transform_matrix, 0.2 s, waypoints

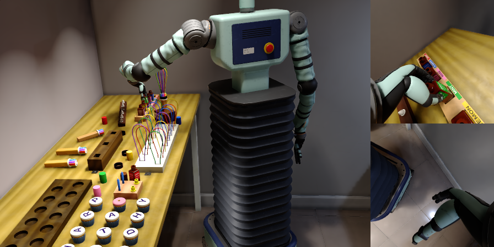R 56 -335 555, -67 24 -70, 64 -27 -72, 81, tips 13 -10 103, 18 89 104, 3 90 105. L 484 387 892, -25 -12 -96, -87 46 17, 24, tips 13 -20 104, 17 -57 105, 4 -57 105. Base. Camera -1622 820 1588, 89 -28 -37, -32 -94 -6
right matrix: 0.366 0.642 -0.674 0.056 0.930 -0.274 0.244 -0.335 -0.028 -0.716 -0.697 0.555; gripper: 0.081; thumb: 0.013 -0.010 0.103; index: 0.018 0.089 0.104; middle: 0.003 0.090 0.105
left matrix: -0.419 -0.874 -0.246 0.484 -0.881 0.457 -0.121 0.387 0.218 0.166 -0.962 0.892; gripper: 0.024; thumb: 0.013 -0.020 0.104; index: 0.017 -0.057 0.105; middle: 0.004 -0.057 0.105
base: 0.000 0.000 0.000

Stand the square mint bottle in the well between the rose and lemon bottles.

right matrix: 0.367 0.654 -0.662 0.055 0.930 -0.275 0.244 -0.335 -0.023 -0.705 -0.709 0.555
left matrix: -0.437 -0.888 -0.144 0.479 -0.889 0.451 -0.077 0.385 0.134 0.095 -0.986 0.887; gripper: 0.010; thumb: 0.014 -0.036 0.100; index: 0.017 -0.044 0.101; middle: 0.004 -0.051 0.103
